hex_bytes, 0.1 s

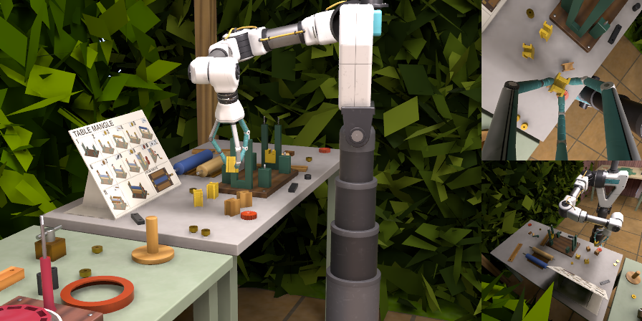R -23 474 1943, 8 96 27, 97 0 -26, 34, tips 0 -25 199, 19 11 199, -20 11 199. Base. Camera 634, 0 24 97, 100 1 0

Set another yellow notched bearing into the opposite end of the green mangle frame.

8767D67E37B58088D6E48800800800800800800800800800800800800
